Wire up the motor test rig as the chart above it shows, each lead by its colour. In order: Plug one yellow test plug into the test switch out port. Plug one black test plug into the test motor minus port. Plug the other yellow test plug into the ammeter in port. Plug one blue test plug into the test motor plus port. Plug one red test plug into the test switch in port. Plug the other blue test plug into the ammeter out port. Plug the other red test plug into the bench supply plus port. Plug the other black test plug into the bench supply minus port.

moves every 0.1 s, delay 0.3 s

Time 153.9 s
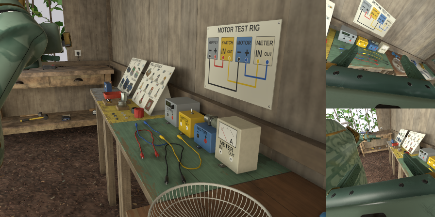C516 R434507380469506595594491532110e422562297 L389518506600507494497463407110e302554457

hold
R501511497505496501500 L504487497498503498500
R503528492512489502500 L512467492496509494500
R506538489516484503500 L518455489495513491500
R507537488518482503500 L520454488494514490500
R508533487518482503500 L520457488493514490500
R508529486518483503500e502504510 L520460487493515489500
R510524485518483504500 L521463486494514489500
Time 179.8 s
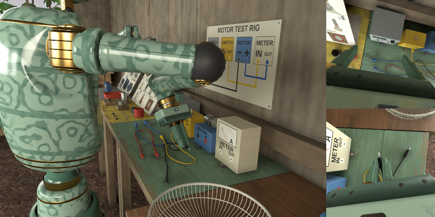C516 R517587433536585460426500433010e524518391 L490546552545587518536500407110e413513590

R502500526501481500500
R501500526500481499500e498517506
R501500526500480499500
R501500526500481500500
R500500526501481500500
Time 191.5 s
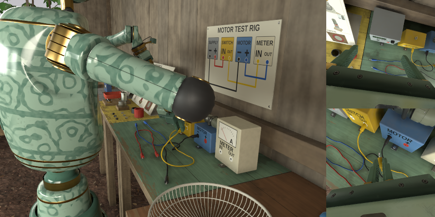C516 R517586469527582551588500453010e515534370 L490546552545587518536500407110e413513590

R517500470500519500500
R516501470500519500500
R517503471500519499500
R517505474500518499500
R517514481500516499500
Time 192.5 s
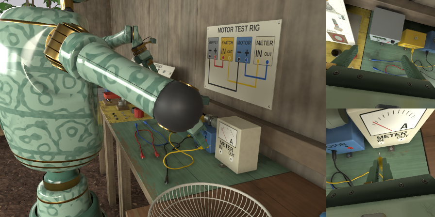C516 R535592443553581525542500409010e507535357 L490546552545587518536500407110e413513590

hold
hold
R503500502500500501500
R507500503499500502500
R509499504
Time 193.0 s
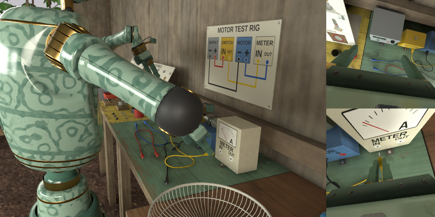C516 R539597443555581522537500407010e508537360 L490546552545587518536500407110e413513590

R508499503
R507499503
R506499503
R506500502
R505500502
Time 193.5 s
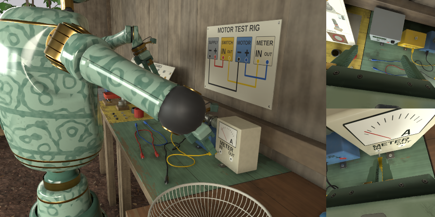C516 R543597445553582521537500407010e509537362 L490546552545587518536500407110e413513590

R504500501
hold
hold
hold
R504499501
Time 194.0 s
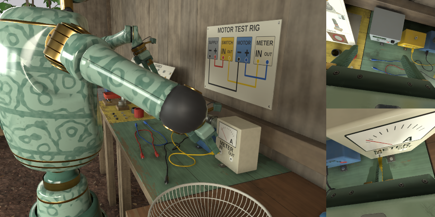C516 R545597446553582521537500407010e510537363 L490546552545587518536500407110e413513590

R507499502
R509499503
R510499504
R510499503
R506500502
R504499501
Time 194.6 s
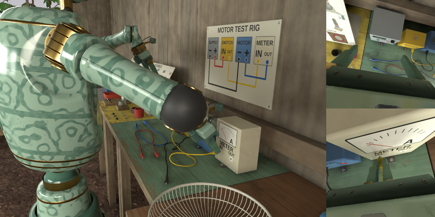C516 R546597446552583521537500407010e510537363 L489546552545587518536500407110e413513590

R501499500
R499499499
R498499499
hold
hold
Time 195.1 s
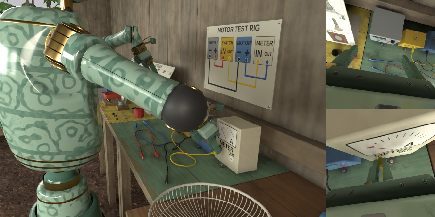C516 R546597446552583521537500407010e510537364 L490546552545587518536500407110e413513590

R499499500500500500524 L499506499500492499489
R500499500 L498513498501485499479
L497516496501481500500
R499498499 L497516497501481500489
R494489498 L497516497501481500500
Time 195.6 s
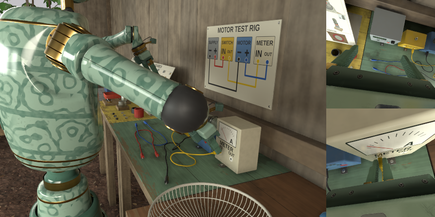C516 R546597446553582521537500407025e510537363 L490547552545587520540500408099e414513590

R489477495 L497516497500481500490
R486464491 L497516497500481500500
R488455487500500501500 L497516497501481500489
R496453480500501502500 L496516496501481500500
R506453475499501503500 L496516496501480499490
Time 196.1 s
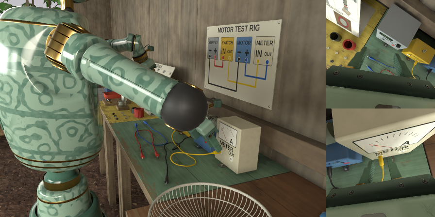C516 R543590445553582521537500407034e510533360 L488557550534587536571501430068e427514587

R511453473 L496516496501480499500
R513452472499500502500 L497516497501481500489
R513453472499500503500 L497516496500481500500
R513455473499500503500 L496515496500481500500
R511462477 L496515496501481500500
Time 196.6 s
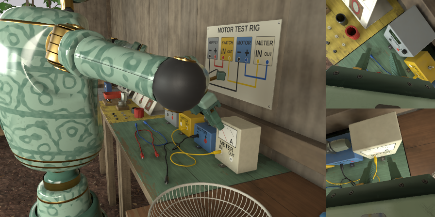C516 R544568435551583521537500407034e506522351 L487565548522586546590501456047e436512583

R508470482500501502500 L496516496501481500500
R505482490 L496516495500481499500
L496516495500481499497
R500499500 L496516495500481500497
L496516495500481500500e512506490
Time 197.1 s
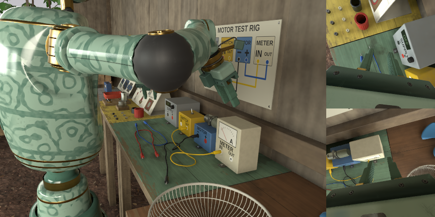C516 R550547422548585520537501407034e500512343 L485574546505585552599501489036e446510578

L497516494501482500500e511508491
L496516494501482500500
L496516494500481499500
L497515495500482499500
L498509497500489500500
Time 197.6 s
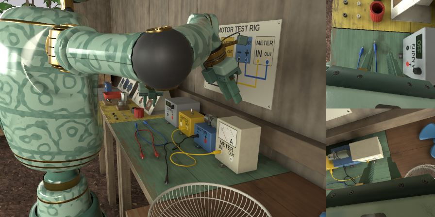C516 R550546421548586519536501407034e500512343 L484582544487585551597500524033e453512572

L499503499500496500500
hold
hold
hold
L497509505500501500500
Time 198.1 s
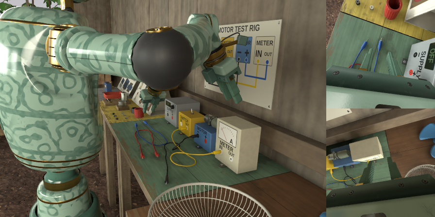C516 R550546421548586519536501407034e500512343 L482588542475585547589500547033e456514569

L494519510
L493525513499502500500
L493525513
L494521511
L496517508
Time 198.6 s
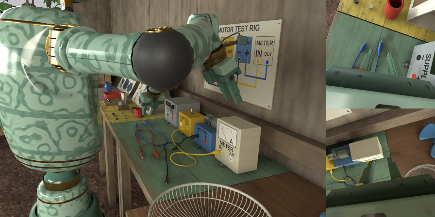C516 R550546421548586519536501407034e500512343 L481595545476585547589500545033e453520571

L497514506500501500500
L497513504
L498508503
hold
hold
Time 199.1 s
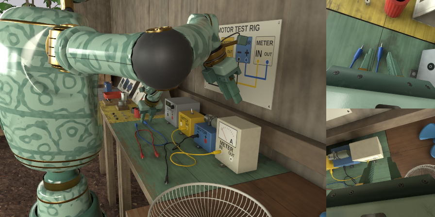C516 R550546421548586519536501407034e500512343 L479604549476585548590501544033e450525573

L499500499500500499467
hold
L499500500500500500500
hold
L500499500
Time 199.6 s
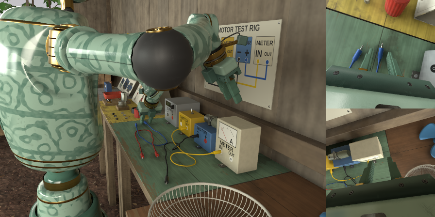C516 R550546421548586519536501407034e500512343 L478605550477585548590500544011e449527573

hold
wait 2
L500487500500502500500
L500473500500506500500
L503463496501510500500e500478505
L506461490501513500500
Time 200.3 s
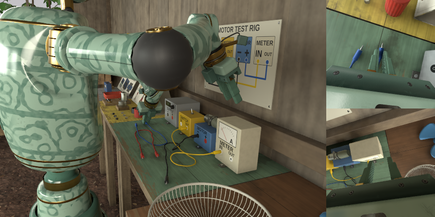C516 R550546422548586519536501407034e500512343 L478604550477585548590500543010e449526574

L511469481501516501500
L515481472501518501500
L518492465500518500500
L519497462500519500500
L519499462500519500500e523508474
